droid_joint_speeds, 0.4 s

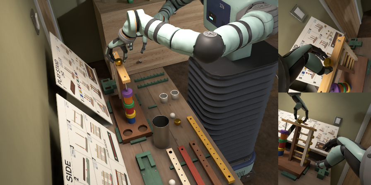R joints 9 60 -31 137 7 -46 102, 418 -164 210, 46 54 -71, 86 -8 50, 46, tips 12 10 105, 18 69 105, 4 68 105. L joints 90 46 -71 93 94 -73 60, 549 40 307, -1 0 -100, -85 53 1, 32, tips 13 -17 104, 18 -61 106, 3 -62 105. Torso joints 309. Base. Camera 691 941 882, -18 -75 -64, -95 30 -9

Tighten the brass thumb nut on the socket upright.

[0.00, 0.00, 0.00, 0.00, 0.00, 0.00, 0.00, 0.43, 0.000, 0.000, 0.000, 0.000, 0.000, 0.000, 0.000, 0.000, 0.000, 0.53, -0.38, -0.57, -0.14, 0.24, -1.07, 2.58, 0.59, -0.001, -0.006, 0.003, -0.002, 0.000, 0.000, 0.000, 0.000, 0.002, 0.000, 0.000, 0.000, 0.000]
